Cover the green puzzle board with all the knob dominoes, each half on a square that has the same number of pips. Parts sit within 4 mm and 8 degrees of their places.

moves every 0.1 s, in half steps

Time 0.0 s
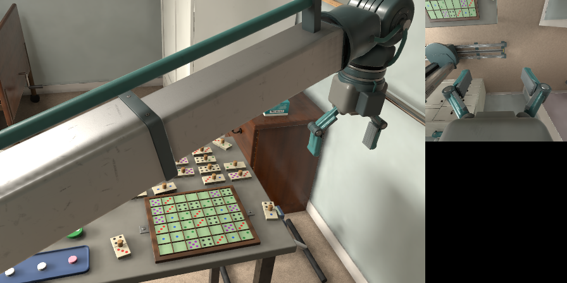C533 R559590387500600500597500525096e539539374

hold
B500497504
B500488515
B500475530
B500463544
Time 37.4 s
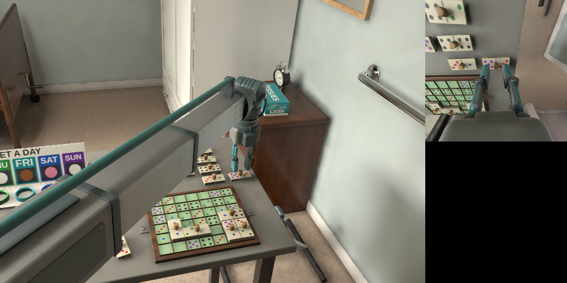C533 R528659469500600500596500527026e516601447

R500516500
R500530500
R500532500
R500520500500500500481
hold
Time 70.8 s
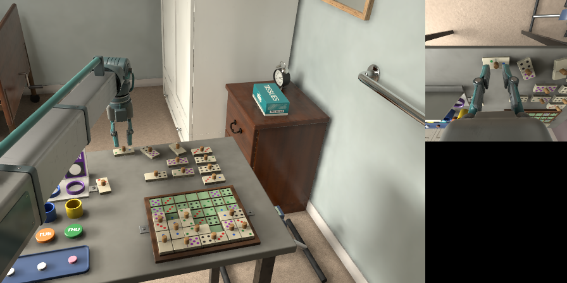C533 R439659495500600500596500529026e437600471

hold
R500518500
R500532500
R500534500
R500520500500500500481
hold
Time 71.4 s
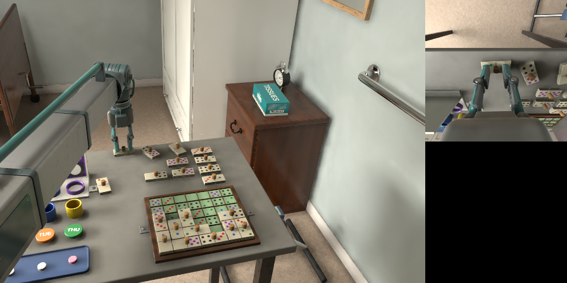C533 R439664495500600500596500529025e437605471

hold
hold
hold
hold
R500496500
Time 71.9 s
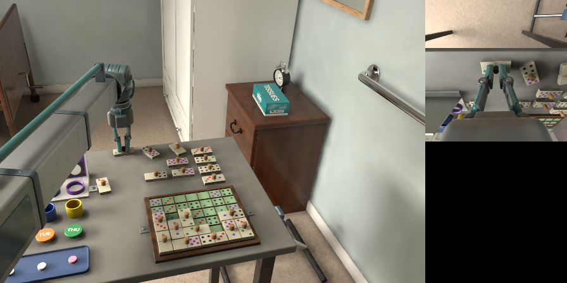C533 R439664495500600500596500529011e437605471

R501468498
R505438497
R517426485
R535436469
R562460444
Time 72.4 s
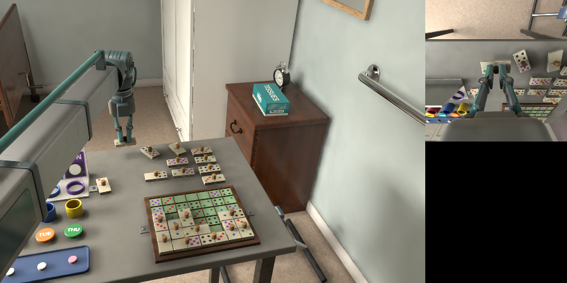C533 R441654493500600500596500529011e439596468

R585480422
R605494402500502500500
R616500393
R621500389500502500500
R622500388500502500500
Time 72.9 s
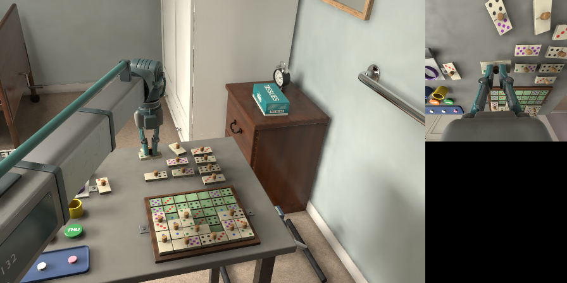C533 R463651473500600500596500528011e458593449

R622500388
R623500386498504499500
R623500386
R622502388
R618504392500502500500
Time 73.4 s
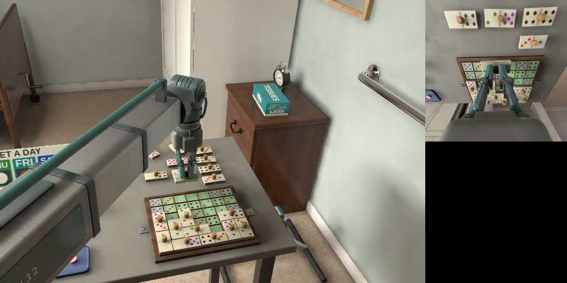C533 R492651447500600500596500526011e481593425

R612510397
R594520414
R572528435498502499500
R544528461
R523524480
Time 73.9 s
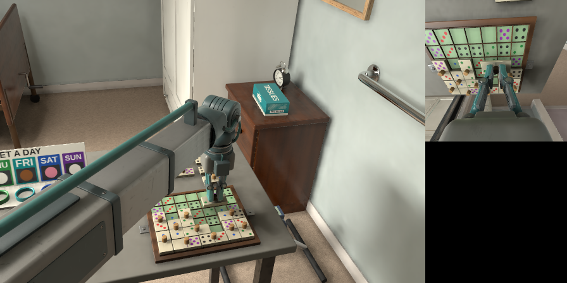C533 R508656431499600500597501525011e496597410

R509516492
hold
hold
hold
R499510502
R499518502
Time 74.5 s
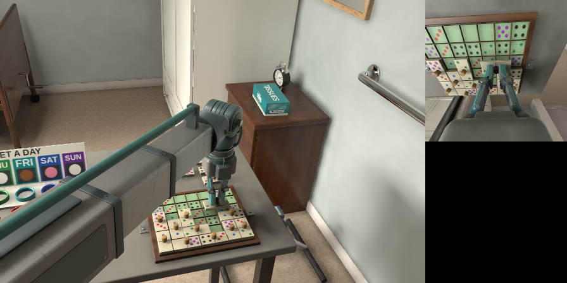C533 R509658431500600500597500525011e497599409

R500524500
R500520500
R500514500
R500508500500500500515
hold
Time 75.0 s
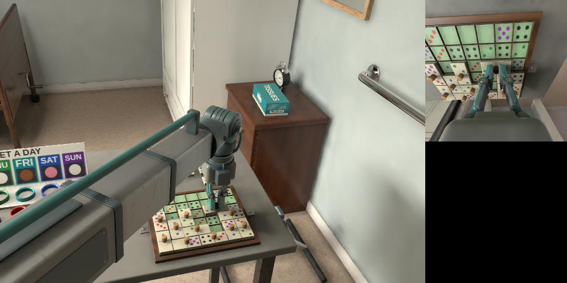C533 R509661431500600500597500525011e497602409

hold
hold
hold
hold
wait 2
R498480503
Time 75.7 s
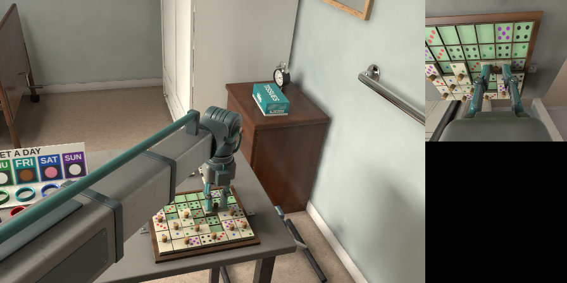C533 R509662431500600500597500525026e497602409

R495460509
R482452529
R469460552
R450476586500502500500
R436490613500504500500
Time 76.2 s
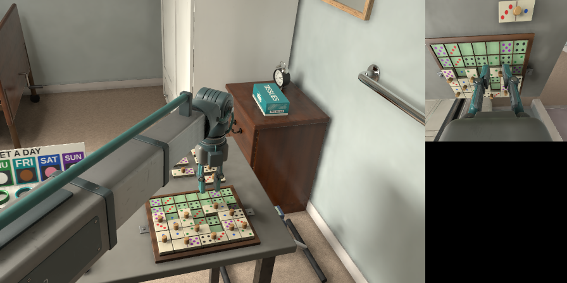C533 R503654441500600500597500525026e494596416

R425500630500504500500
R423508636500504500500
R429518622500504500500
R439526602502504501500
R458528572
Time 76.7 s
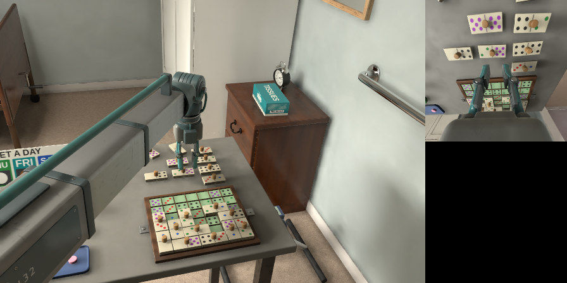C533 R489656465500600499598500522026e481598442

R475524544
R488516521
hold
hold
hold
R501516498
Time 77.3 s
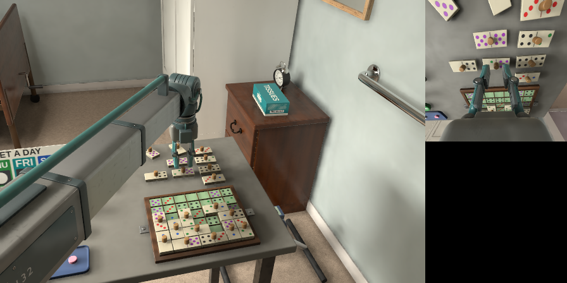C533 R486659471500600500598500521026e479601447

R501530498
R501532498
R500520500500500500481
hold
hold
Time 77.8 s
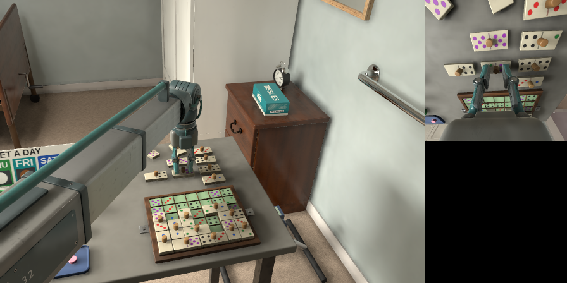C533 R486664471499600500598501521026e479605447

hold
hold
hold
hold
hold
R500494500
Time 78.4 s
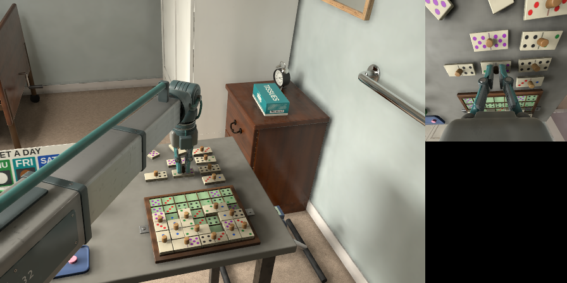C533 R486664471499600500598501521011e479605447

R501468498
R502438497500504500500
R513428487500518500500
R527436473500536500500
R548460452500564500500
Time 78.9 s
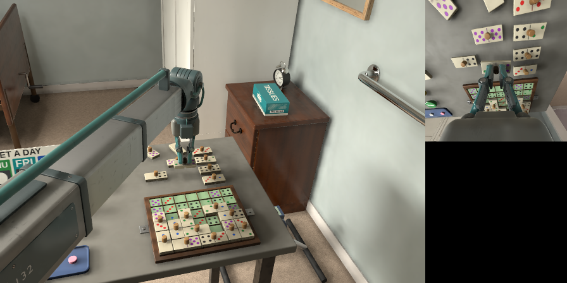C533 R488654469500600500599500512011e480596445

R568478434500588500500
R585492419498608499500
R592500410498620499500
R596506408498624499500
R594512406500624500500
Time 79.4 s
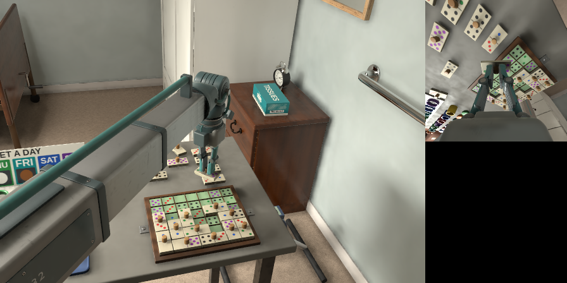C533 R505651452500600500580500440011e495593429

R586520417500612500500
R570528431500594500500
R548528452498566499500
R530524472498540499500
R516516487
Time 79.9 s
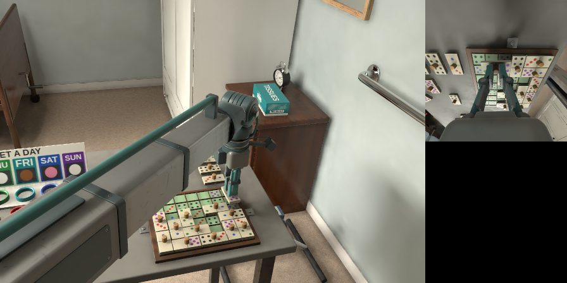C533 R519656438500600500529500404011e506598417

R505508497500508500500
hold
hold
hold
R498510499
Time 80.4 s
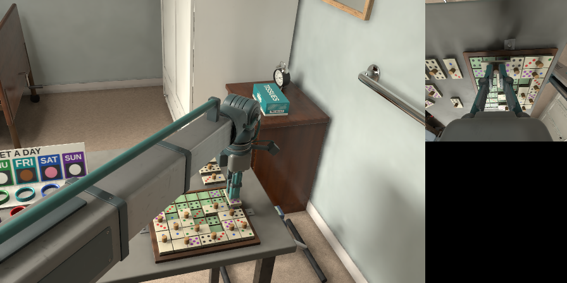C533 R520657438500600500525500403011e507599416

R498518499
R498524499
R500520500
R500514500
R500508500500500500515
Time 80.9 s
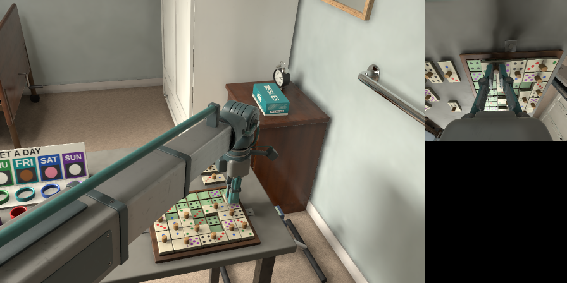C533 R520661438500600500525500403011e507602416

hold
hold
hold
hold
hold
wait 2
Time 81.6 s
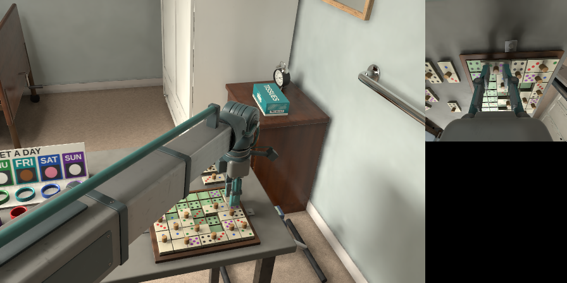C533 R520661438500600500525500403026e507602416

R500480500
R500460500
R500452500
R499460502
R497476508500494500500
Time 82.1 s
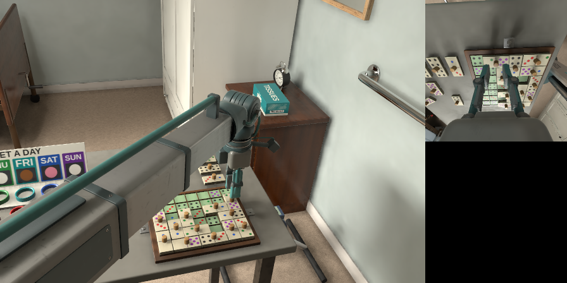C533 R520655438500600500525500403026e507597416

R494490518500488500500
R486496540500470500500
R479500565500450500500
R470500596500428500500
R462500618500410500500
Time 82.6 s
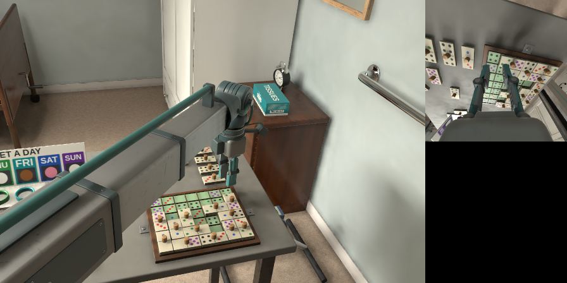C533 R515653450500600500555500416026e504595426

R456500633500400500500
R453500636500396500500
R452500638502396501500
R453500636502396501500
R456504633502398501500
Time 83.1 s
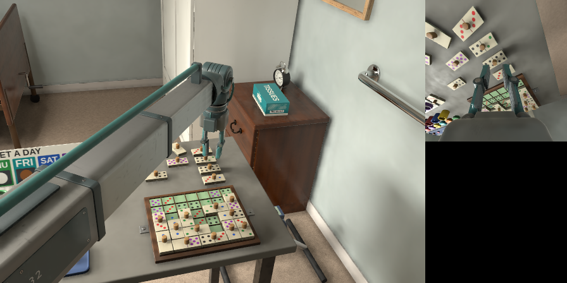C533 R507653476500600500596500471026e497595454

R456510626500404500500
R462518605500418500500
R472526580500438500500
R483526550502462501500
R493524525503480500500
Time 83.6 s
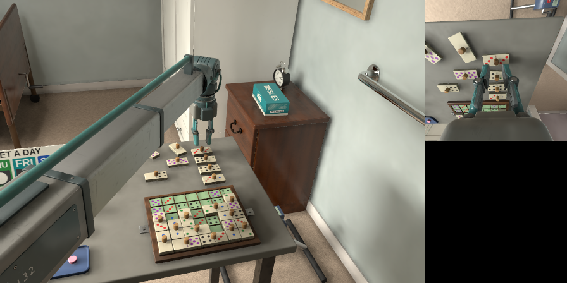C533 R499658498500600499596500527026e491599474

hold
R499508502
R500502500500500500500
hold
hold
R500518500
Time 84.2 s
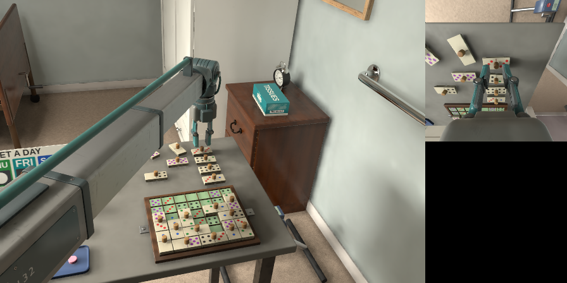C533 R499659499500600500596500529026e491601475

R500532500
R500534500
R500520500500500500481
hold
hold
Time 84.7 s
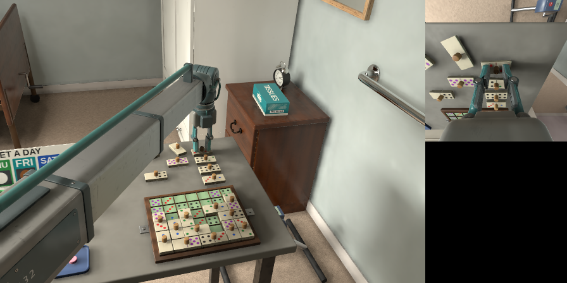C533 R499664499500600500596500529025e491605475

hold
hold
hold
hold
hold
R500494500
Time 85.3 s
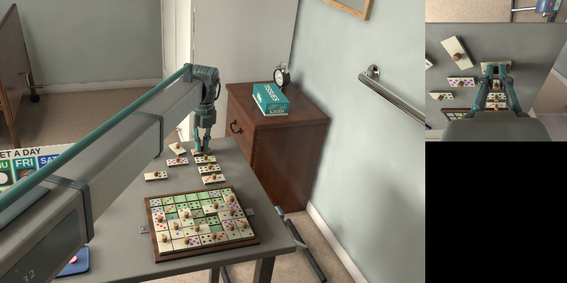C533 R499664499500600500596500529011e491605475

R500468497500498500500
R500438490500494500500
R500428464500480500500
R500436436500464500500
R500460400500442500500
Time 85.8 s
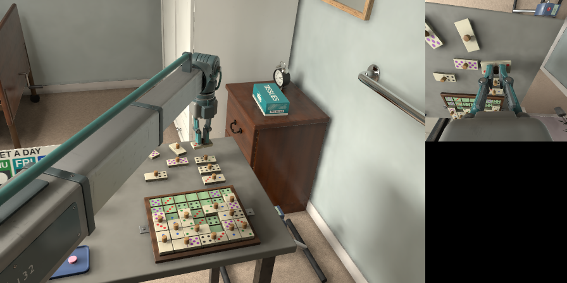C533 R499653492500600500591500542011e491596470

R499478369500424500500
R498494348500412500500
R498500338500406500500
R498500335498402499500
R499502334498402499500
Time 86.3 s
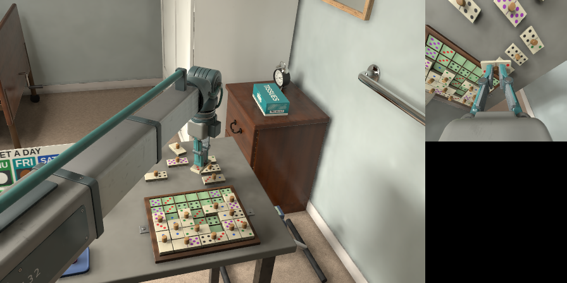C533 R499651459500600501546499589011e490593439

R498504335498402499500
R500510339499404502500
R499520356499414502500
R499528382500428500500
R499528418498450499500
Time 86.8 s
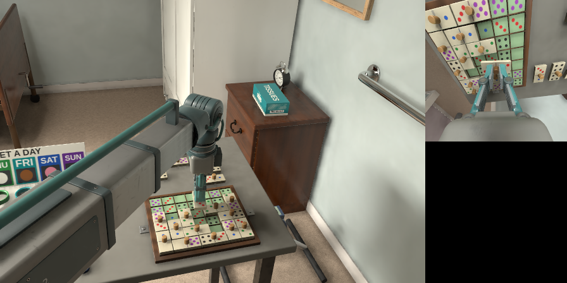C533 R498654430499600500488499599011e488596408

R500524452498468499500
R500516477
hold
R500502497
hold
hold
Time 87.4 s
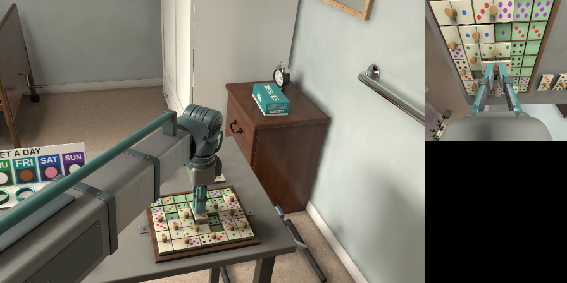C533 R498657424500600500475500597011e487598402

R500510500
R500518500
R502524501
R502520501
R500514500
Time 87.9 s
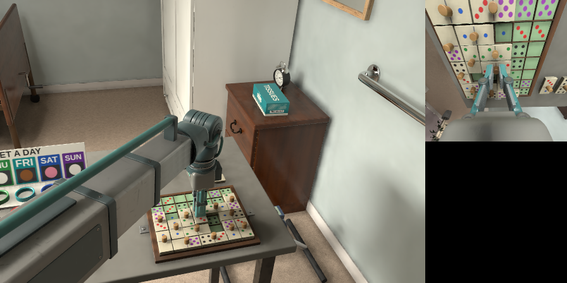C533 R499661424500600500475500597011e487601402

R500508500500500500515
hold
R500502500
hold
hold
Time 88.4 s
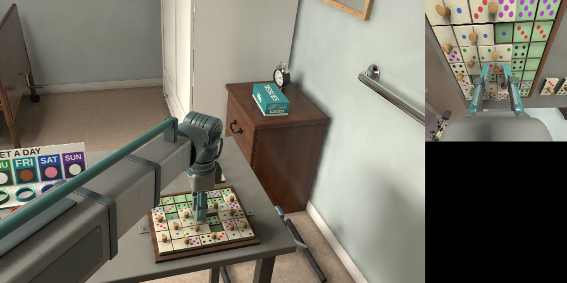C533 R499662424500600500475500597026e487602402

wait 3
R500478500
R500458500
R499452502
R495460509500498500500
R485476529500494500500
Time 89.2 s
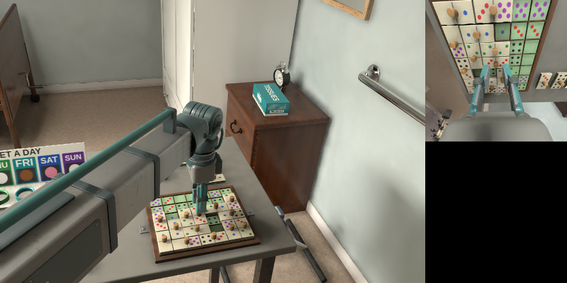C533 R498655424500600500475500597026e487596402

R471490553500488500500
R453498585500482500500
R439500612500478500500
R428500629500474500500
R424500638502472501500
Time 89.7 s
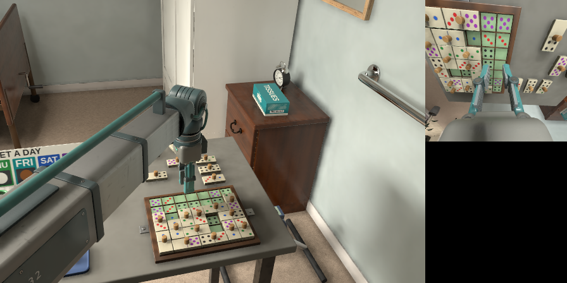C533 R489653442500600500462501593026e479595419

R422500640502472501500
R421500642502472501500
R421500642500470500500
R421500639500470500500
R423504636500472500500
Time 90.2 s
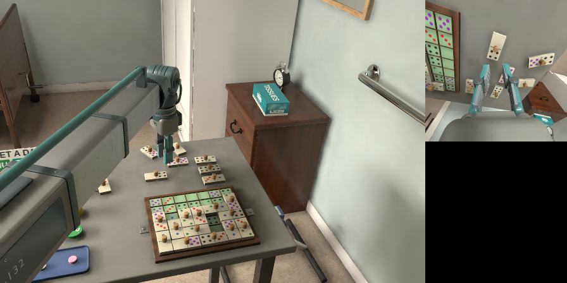C533 R472653473500600499443501582026e466595449

R428508629502474501500
R440518608502478501500
R454526584502482501500
R472528549
R486524524
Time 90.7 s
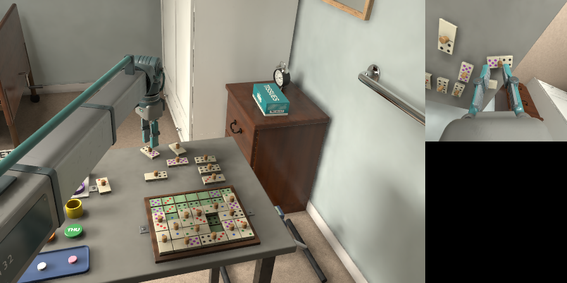C533 R460657494500600500431500573026e456599470

hold
R498508503
hold
hold
hold
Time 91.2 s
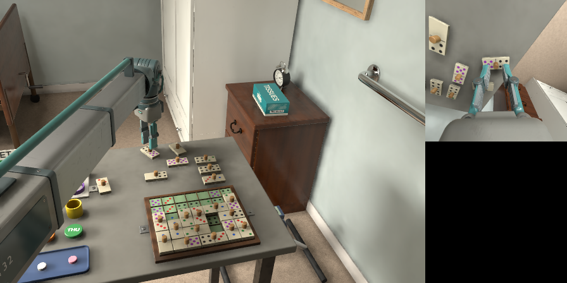C533 R459659496500600500431500572026e455601471

R501516498
R501530498
R501532498
R502520501500498500481
hold
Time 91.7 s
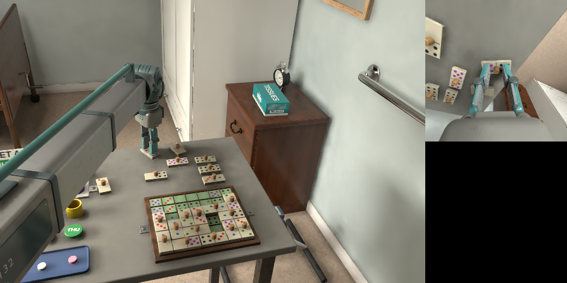C533 R459664495500600500431500572023e455605471

hold
hold
hold
hold
R500494500500502500500
R504468495500506500500
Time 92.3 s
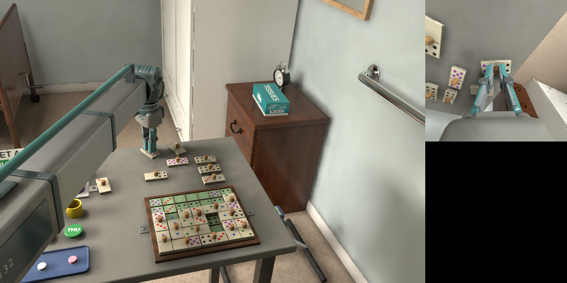C533 R459664496500600500430500572011e456605471

R513438487500516500500
R534428470500536500500
R554436451500560500500
R580460431500588500500
R598478415500608500500
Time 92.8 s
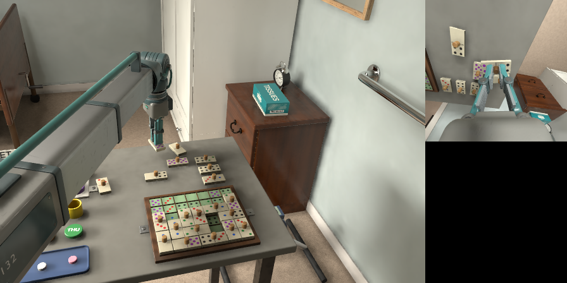C533 R467652488500600500456499590011e463594464

R609494405498620499500
R612500400498624499500
R614502401498626499500
R614502401500628500500
R614504401500628500500
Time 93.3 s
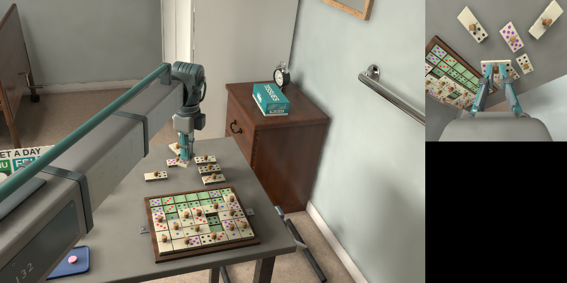C533 R489651470500600500536500593011e483593444

R610510403500624500500
R597520413498610499500
R581528427498592499500
R557528451498564499500
R535524469500540500500
